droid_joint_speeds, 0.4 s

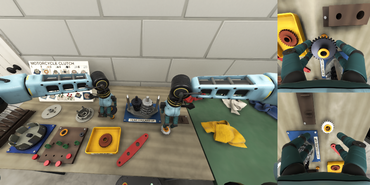R joints 113 51 -114 126 -82 77 77, 379 -161 124, 1 0 -100, -99 10 -1, 66, tips 19 -41 131, 19 41 131, -19 41 131, -19 -41 131. L joints 106 40 -115 104 -82 73 52, 465 155 93, 0 0 -100, 99 -13 0, 59, tips 19 37 131, 19 -38 131, -19 -39 131, -19 39 131. Torso joints 718. Base. Head -2 45. Camera 136 -3 561, 71 -3 -70, -4 -100 0

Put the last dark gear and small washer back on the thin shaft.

[-0.18, 0.05, -0.13, 0.06, -0.27, -0.14, 0.02, 0.41, 0.000, 0.000, 0.000, 0.000, 0.000, 0.000, 0.000, 0.000, 0.000, 0.000, 0.000, 0.000, 0.22, -0.21, 0.32, -0.10, 0.30, 0.37, -0.34, 0.61, 0.000, 0.000, 0.000, 0.000, 0.000, 0.000, 0.000, 0.000, 0.000, 0.000, 0.000, 0.000, 0.000, 0.000, 0.000, 0.000, 0.00, 0.00]
